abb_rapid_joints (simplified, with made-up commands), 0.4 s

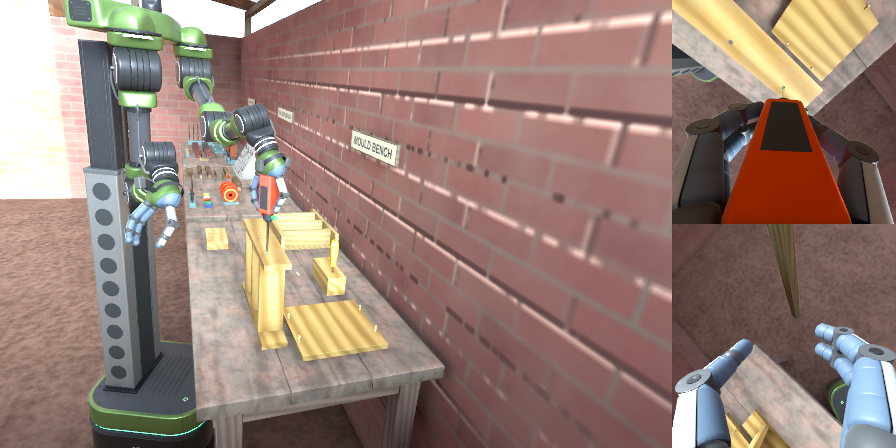R joints 55 -12 139 0 -69 135, 262 -589 359, -14 -59 -80, -92 37 -11, 70, tips 0 -44 146, 12 42 147, -12 43 147. L joints -57 59 48 -17 -70 -154, 509 -393 410, 0 -1 -100, 85 -53 1, 35, tips 0 25 144, 12 -27 145, -12 -27 146. Torso joints 749. Base. Camera 723 -1503 745, -2 95 -31, 100 5 8
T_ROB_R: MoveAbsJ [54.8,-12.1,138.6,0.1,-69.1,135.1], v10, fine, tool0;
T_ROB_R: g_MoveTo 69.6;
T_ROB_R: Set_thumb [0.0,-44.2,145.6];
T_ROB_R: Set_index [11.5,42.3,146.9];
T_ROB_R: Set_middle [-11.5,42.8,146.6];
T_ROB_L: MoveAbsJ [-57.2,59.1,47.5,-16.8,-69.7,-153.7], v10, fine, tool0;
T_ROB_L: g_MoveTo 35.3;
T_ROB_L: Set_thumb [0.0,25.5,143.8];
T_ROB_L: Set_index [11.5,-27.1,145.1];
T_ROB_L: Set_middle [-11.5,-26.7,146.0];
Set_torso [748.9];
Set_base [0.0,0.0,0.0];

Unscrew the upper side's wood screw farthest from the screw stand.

T_ROB_R: MoveAbsJ [54.7,-11.8,138.2,-0.1,-69.2,135.2], v10, fine, tool0;
T_ROB_R: g_MoveTo 69.8;
T_ROB_R: Set_thumb [0.0,-43.9,145.6];
T_ROB_R: Set_index [11.5,42.6,147.0];
T_ROB_R: Set_middle [-11.5,42.6,146.5];
T_ROB_L: MoveAbsJ [-57.2,59.0,45.3,-17.0,-67.5,-153.0], v30, fine, tool0;
T_ROB_L: g_MoveTo 20.5;
T_ROB_L: Set_thumb [0.0,-6.3,128.7];
T_ROB_L: Set_index [11.5,-0.9,136.7];
T_ROB_L: Set_middle [-11.5,0.6,136.8];
